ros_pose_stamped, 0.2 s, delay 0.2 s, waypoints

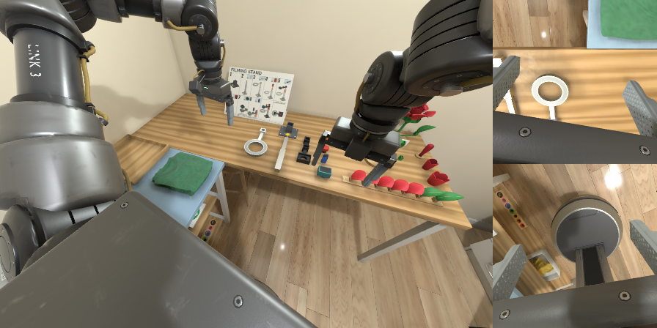R 459 -12 330, 0 0 -100, 0 -100 0, 110. L 492 403 323, 0 0 -100, 0 100 0, 110. Base. Camera 121 42 638, 56 36 -74, 54 -84 0
right_pose: {position: {x: 0.4595, y: -0.0122, z: 0.3297}, orientation: {x: -1.000, y: 0.000, z: 0.002, w: 0.000}}
right_gripper: {position: 0.1100}
left_pose: {position: {x: 0.4916, y: 0.4026, z: 0.3235}, orientation: {x: 0.000, y: -1.000, z: 0.000, w: 0.002}}
left_gripper: {position: 0.1100}
base: {forward: 0.0000, left: 0.0000, turn_left: 0.000}

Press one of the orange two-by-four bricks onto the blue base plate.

right_pose: {position: {x: 0.4566, y: -0.0131, z: 0.3310}, orientation: {x: -1.000, y: 0.000, z: 0.000, w: 0.000}}
left_pose: {position: {x: 0.4888, y: 0.4027, z: 0.3248}, orientation: {x: 0.000, y: -1.000, z: 0.000, w: 0.000}}
base: {forward: -0.0724, left: 0.0000, turn_left: -0.001}
